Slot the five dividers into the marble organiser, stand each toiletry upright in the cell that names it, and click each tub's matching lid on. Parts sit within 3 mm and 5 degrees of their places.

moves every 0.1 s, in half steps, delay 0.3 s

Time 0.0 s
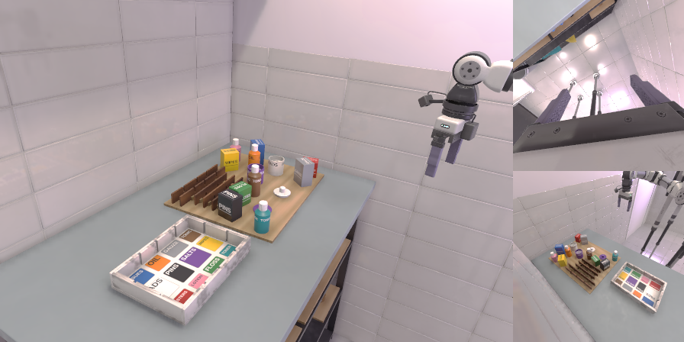C526 R613588442500600500573500569110e681541385

hold
B503498501
B509493504
B518486507
B527479510
B536473514
B543469517
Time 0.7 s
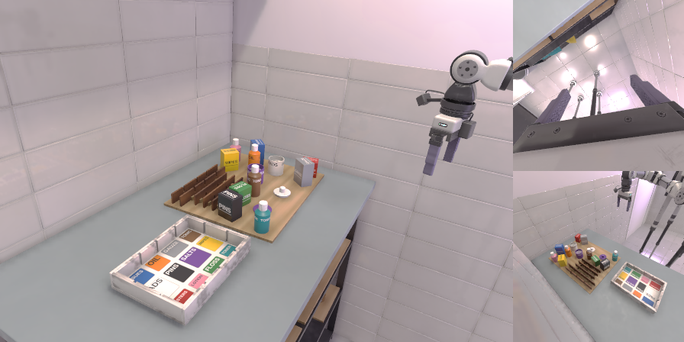C526 R612587444500600500572500569110e680541387

B548465519
B551462520
B553461520
B553461520
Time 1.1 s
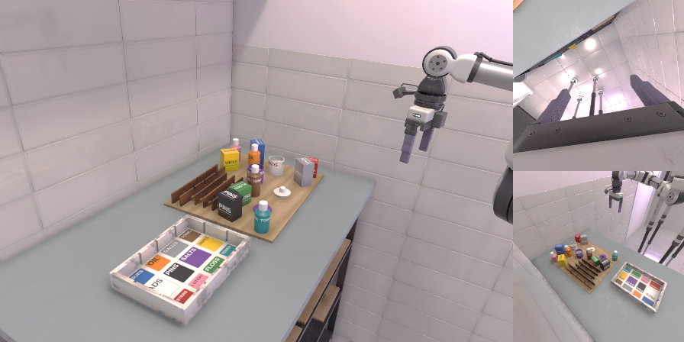C526 R603588462500600500569500572110e674541406

B551462520
B548464519
B544467517
B538472515
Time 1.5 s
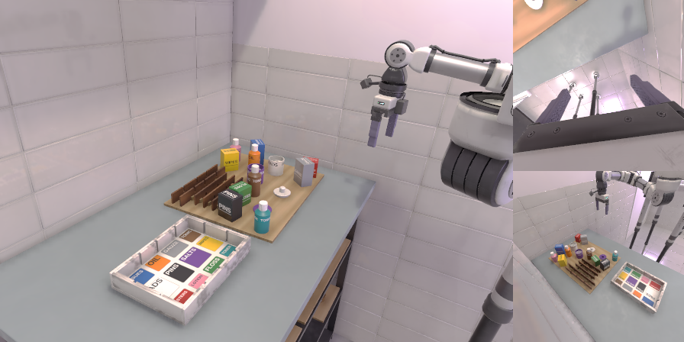C526 R589588488500600500565500576110e664541435

B530478512
B521484509
B512491505
hold
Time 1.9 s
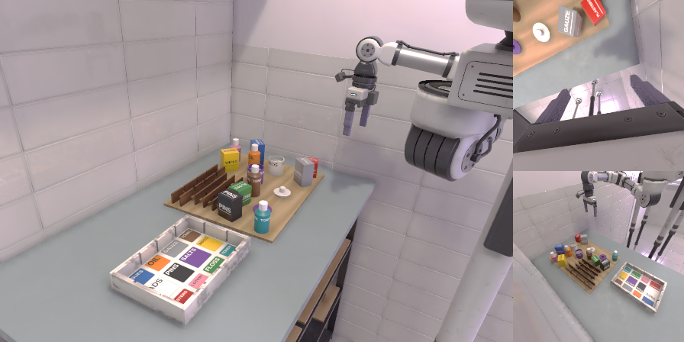C526 R576588507500600500561500579110e654541459

hold
hold
hold
hold
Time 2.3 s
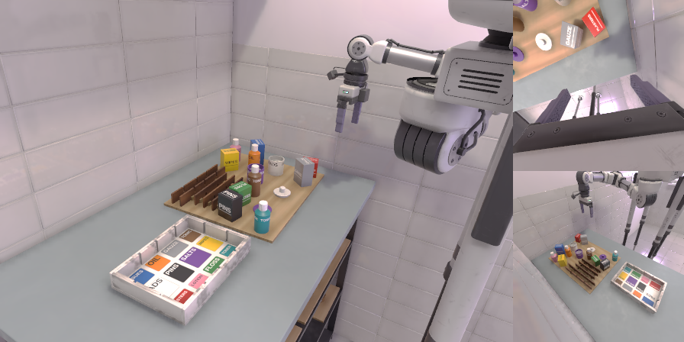C526 R573588512500600500560500580110e650541467

R470500496500510500460
R440500493500520500460
R414500491500526500460
R402500490500530500500e431474553
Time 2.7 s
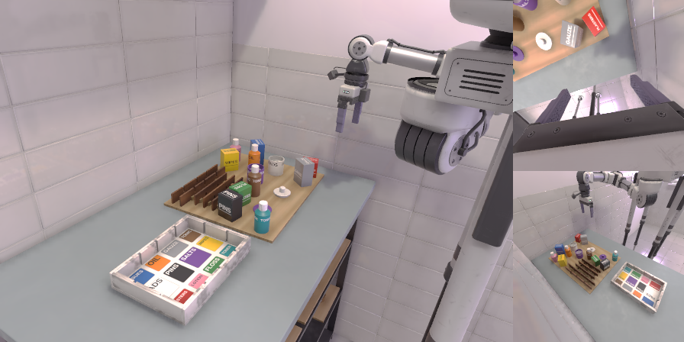C526 R573588511500600500561500579110e650541467

R394500487500532500460e424470553
R394500487500534500460
R394500487501534502460
R394500487501534502460
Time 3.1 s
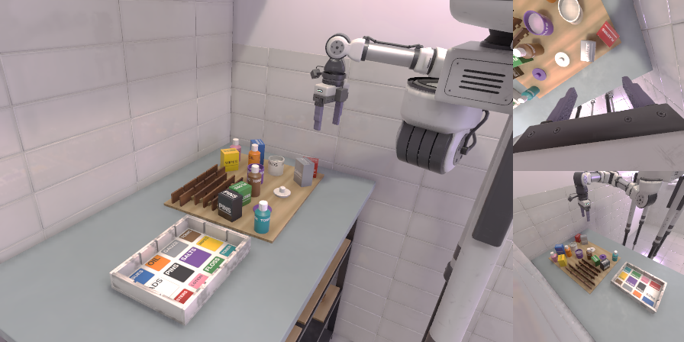C526 R554588509501600500576500565076e639537476

R394500487501534502460e408480537
R394498487500534500500
R395500489500534500500
R395502489499534503500
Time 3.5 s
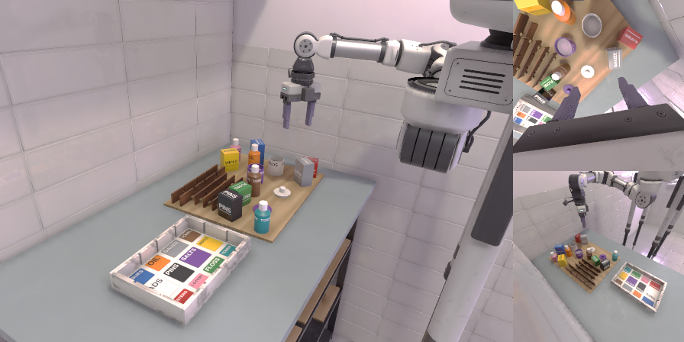C526 R531588507500600500590500544070e621533487

R395504486501534502460e405492515
R395508486501534502500e402494510
R396514488501532502500e402500506
R396522488500532500500e402508501
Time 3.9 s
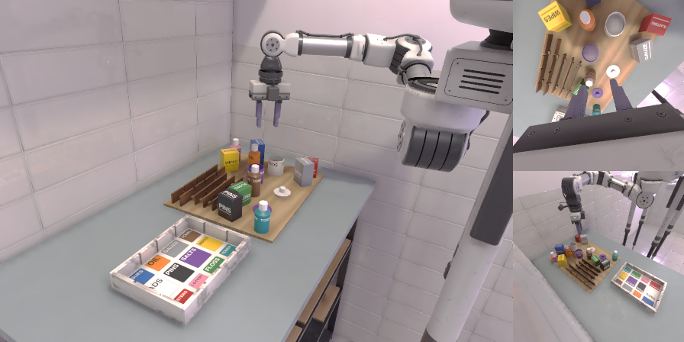C526 R509588505500600499598500520034e600531493

R399528489500532500500e401514497
R403538489501532502500e405522495
R409550490501532502500e410530492
R414562491501530502500e415536489
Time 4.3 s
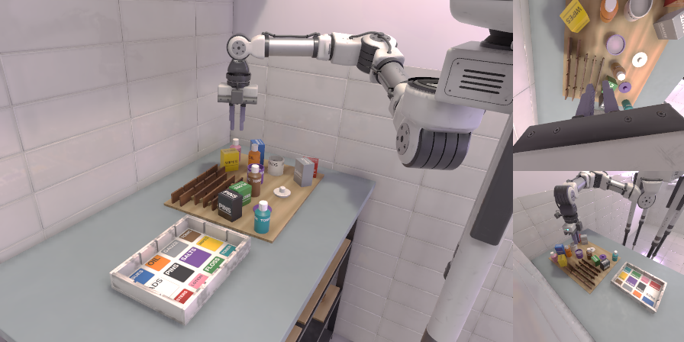C526 R486592502501600499600499495016e578530494

R426576492501528502500e427544489
R440586493501526502500e437548490
R459594496500524500500e454552492
R474598499500520500500e469552495
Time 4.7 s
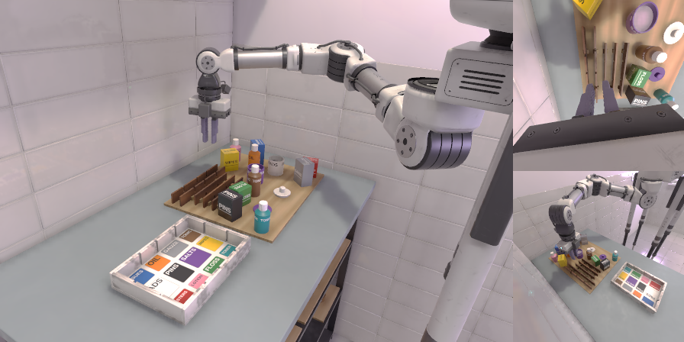C526 R467603500500600499596499472016e558536492

R487582501501514502500e483542498
R496558500501508502500
R500528500
R501510502
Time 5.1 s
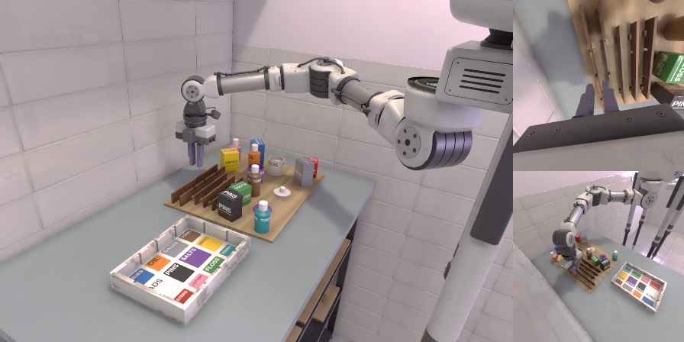C526 R459623499501600499590499457016e546547490

hold
hold
R501508506
R502520511
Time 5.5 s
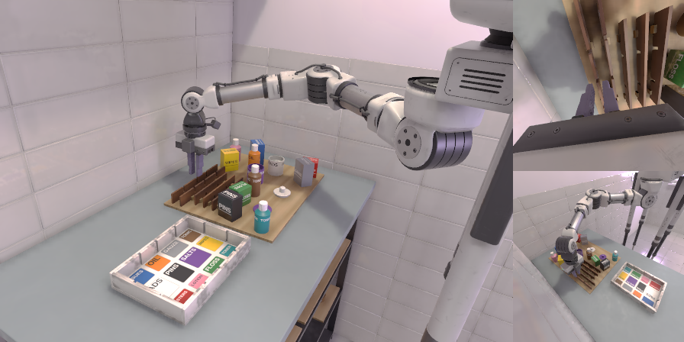C526 R458628499500600500589500455016e545551490

R501534509
R500542504
R501538502
R500526500
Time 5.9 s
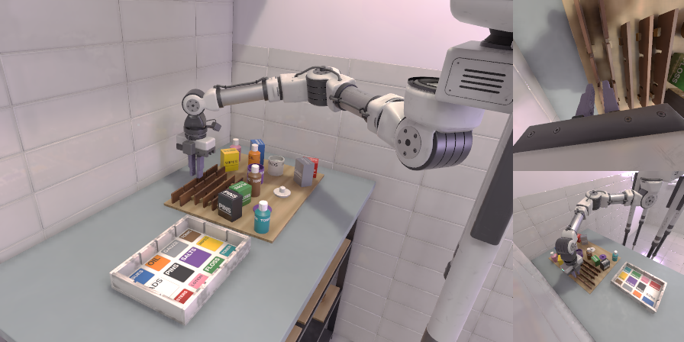C526 R459631501500600500589500455016e545553490

R500512500
hold
hold
hold
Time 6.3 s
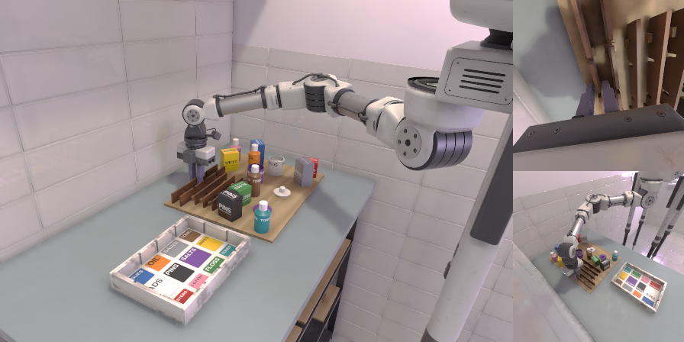C526 R458638501500600500589500455016e545557490

hold
R499500498
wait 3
R502500499500500500484
hold
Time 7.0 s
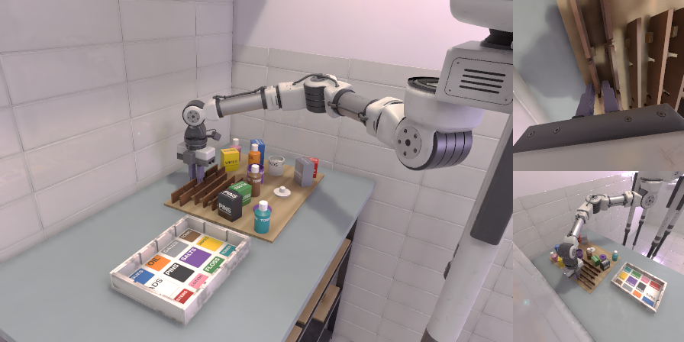C526 R458638501500600500589500455016e545558490

hold
hold
hold
hold
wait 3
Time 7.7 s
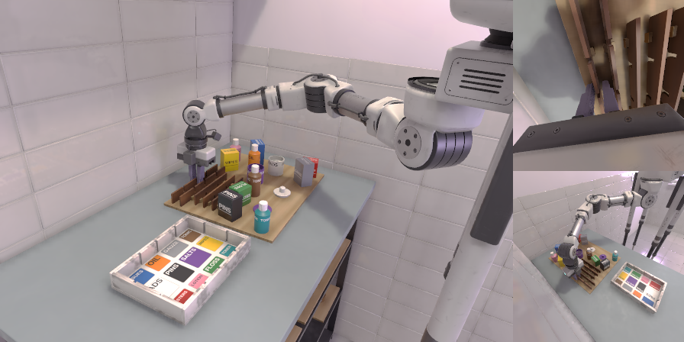C526 R459638501500600500589500455016e545557490

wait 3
R500470500e500476500
R500438500e503458501
R501414497501494502500
R500410493500488500500
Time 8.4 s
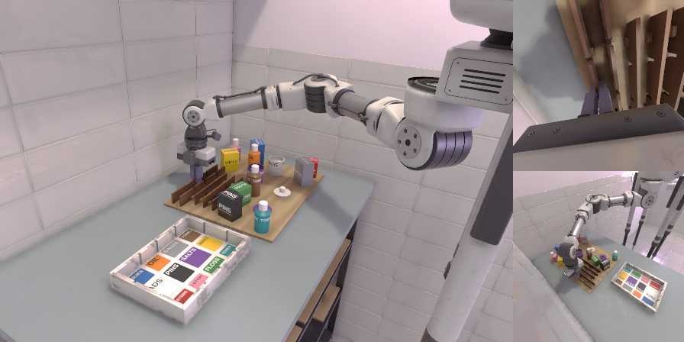C526 R459638501500600500589500455004e545557490

R503428482500478500500
R505454469500468500500
R506472462500462500500e504478500
R507480459499460498500
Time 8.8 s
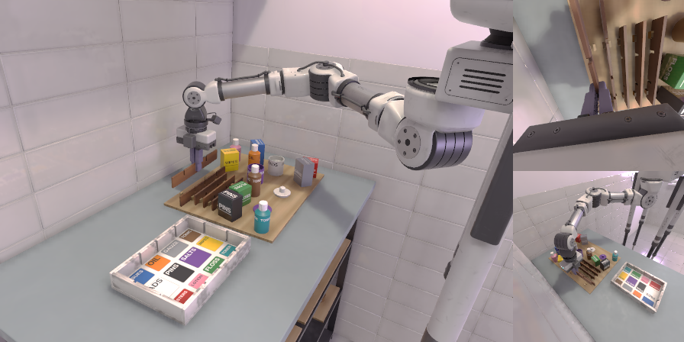C526 R459622500499600500591501459004e547548490

R506484458499460498500
R506488458500462500500
R507490457500462500500
R507492457500462500500e504490500
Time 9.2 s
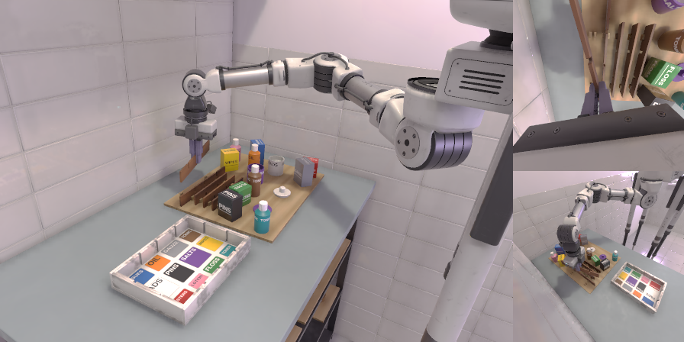C526 R460614492500600500599500484004e549544491

R507492457500462500500
R507494457500462500500
R506496458500462500500
R506496458500462500500
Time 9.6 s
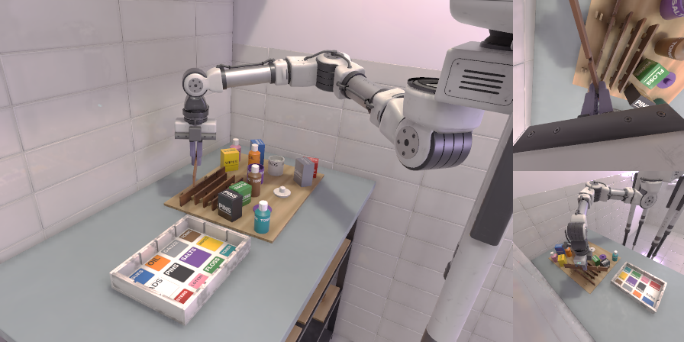C526 R461612483500600500599500513004e550542491

R507496457499462498500e496494498
R507498457499462498500
R507498457500462500500
R507498457500462500500
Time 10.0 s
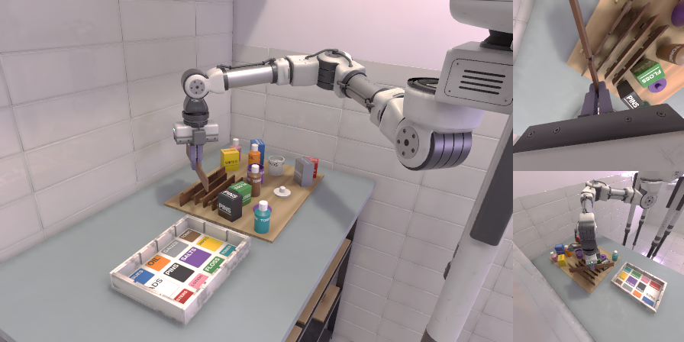C526 R463611474499600500591501540004e550542491

R507498457500462500500
R506498455500462500500e494496497
R506500455500462500500e491498496
R507500457500462500500e491500496
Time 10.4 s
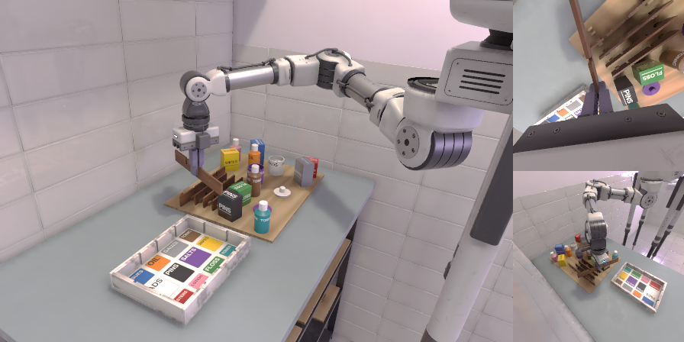C526 R464610465500600500576500565004e549541490

R507500457500462500500e491500496
R506498458500462500500e487498494
R507500457499462498500
R507500457499462498500
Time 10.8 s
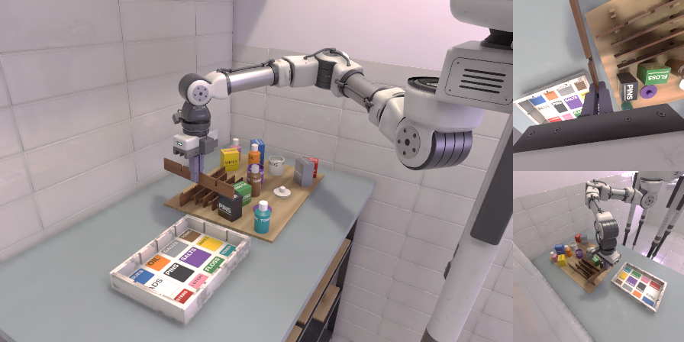C526 R466610455500600500555500584004e548541490

R506502455500460500500
R506502458500462500500
R507502457500462500500e483498491
R507502457500462500500
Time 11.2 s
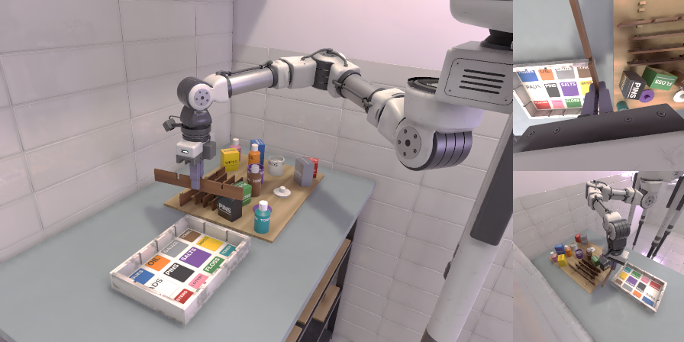C526 R467610446500600500529500596004e545542489

R507504457500462500500
R506504458500462500500
R505504456500462500500
R507506457500462500500
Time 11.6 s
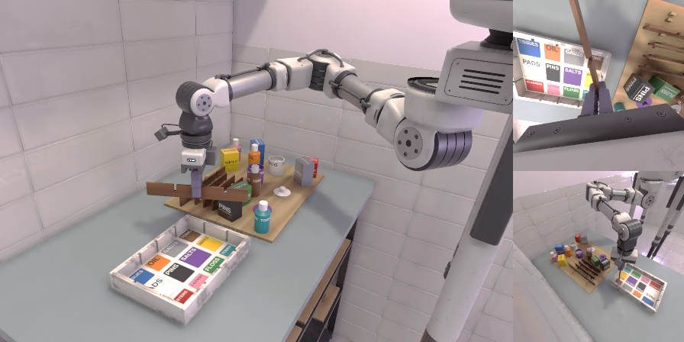C526 R469611436500600500500500600004e542542487

R507506457500462500500e479500487
R507508457500462500500
R507508457500462500500
R507512457498462501500
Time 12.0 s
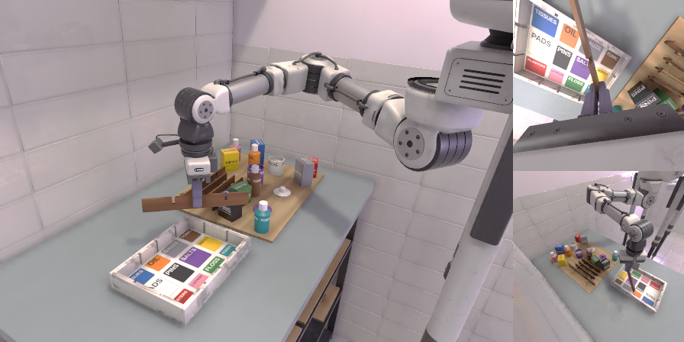C526 R470612427500600500472500596004e537544485

R507514457498462501500
R506514458500460500500e474508483
R507518459500462500500e472508479
R507524459500462500500e477508483
